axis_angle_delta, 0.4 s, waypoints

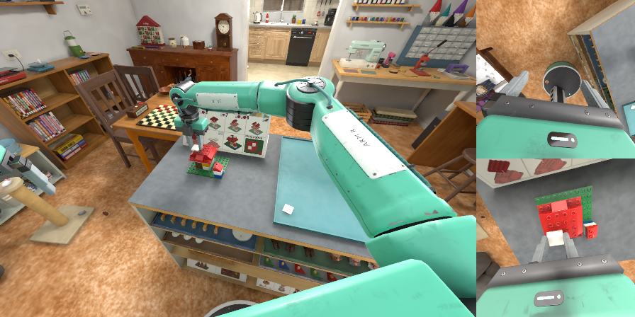R 700 30 125, 0 0 -100, -45 -89 0, 31. L 416 380 264, -1 0 -100, 39 -92 0, 110. Base. Camera 137 -15 560, 71 -16 -68, -22 -98 0

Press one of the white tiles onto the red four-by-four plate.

right position: 0.1 -0.1 -0.6; rotation: -0.63 -0.32 0.71 0.3; gripper: 0.0
left position: 0.0 -0.1 0.0
